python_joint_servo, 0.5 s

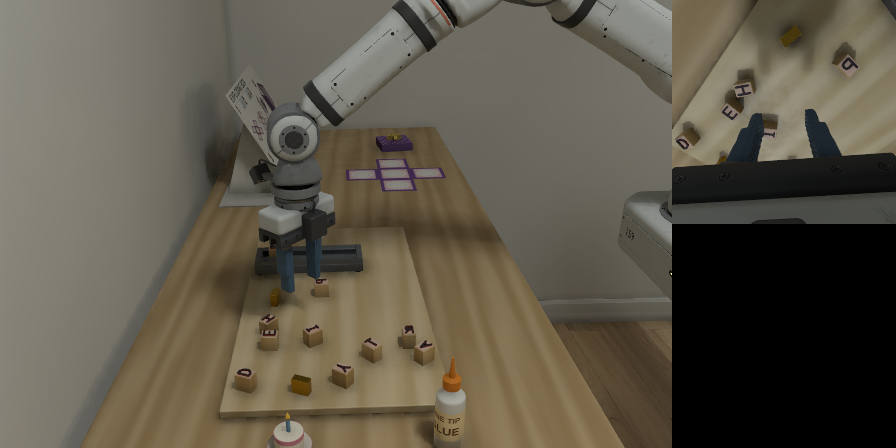R joints -6 53 76 -1 51 49, 709 62 99, 0 -1 -100, -67 -74 1, 44. Torso joints 543. Base. Camera 644 884 543, 1 -92 -40, -100 0 -2
arm.servo_j([-0.099, 0.920, 1.333, -0.012, 0.891, 0.847])
arm.gripper.move(0.044)
torso.move(0.543)
base.move(0.000, 0.000, 0.000)

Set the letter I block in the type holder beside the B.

arm.servo_j([-0.183, 0.957, 1.374, -0.001, 0.817, 1.154])
